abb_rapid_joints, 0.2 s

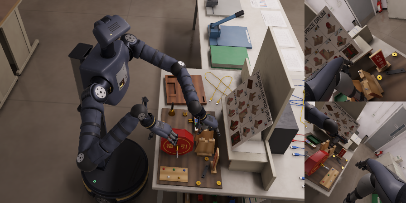R joints 46 69 -16 128 77 -93 30, 442 -301 408, 0 0 -100, 97 26 0, 96, tips 15 -12 123, 21 106 124, 4 106 125, -13 107 122, -28 104 102. L joints 73 3 -81 67 35 -83 79, 648 -38 204, 0 0 -100, -97 -24 0, 72, tips 15 12 123, 15 -106 124, 6 -44 74, -10 -40 66, -21 -39 60. Torso joints 758. Base. Camera 634 -1111 1535, -20 66 -73, 95 31 2
T_ROB_R: MoveAbsJ [46.1,69.0,-15.6,128.1,77.5,-92.9,29.8], vmax, fine, tool0;
T_ROB_R: g_MoveTo 96.0;
T_ROB_R: Set_thumb [14.9,-12.1,123.1];
T_ROB_R: Set_index [21.1,105.7,124.2];
T_ROB_R: Set_middle [4.0,106.3,125.3];
T_ROB_R: Set_ring [-12.5,106.7,121.6];
T_ROB_R: Set_little [-28.1,104.4,102.2];
T_ROB_L: MoveAbsJ [72.8,2.6,-81.2,67.2,34.8,-82.5,79.2], vmax, fine, tool0;
T_ROB_L: g_MoveTo 71.8;
T_ROB_L: Set_thumb [15.2,12.3,123.0];
T_ROB_L: Set_index [15.5,-105.5,123.8];
T_ROB_L: Set_middle [5.8,-43.6,74.2];
T_ROB_L: Set_ring [-9.7,-40.4,66.3];
T_ROB_L: Set_little [-21.5,-39.0,59.7];
Set_torso [757.7];
Set_base [0.0,0.0,0.0];

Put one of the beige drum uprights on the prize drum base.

T_ROB_R: Set_thumb [14.9,-12.0,123.1];
T_ROB_R: Set_index [21.1,105.6,124.3];
T_ROB_R: Set_ring [-12.6,106.7,121.6];
T_ROB_L: MoveAbsJ [72.1,2.3,-81.5,66.5,34.3,-81.7,79.3], vmax, fine, tool0;
T_ROB_L: Set_thumb [15.1,12.0,123.1];
T_ROB_L: Set_index [15.7,-105.7,124.2];
T_ROB_L: Set_middle [5.8,-43.5,74.1];
T_ROB_L: Set_ring [-9.7,-40.6,66.2];
T_ROB_L: Set_little [-21.4,-39.0,59.7];
Set_base [0.1,0.0,0.0];
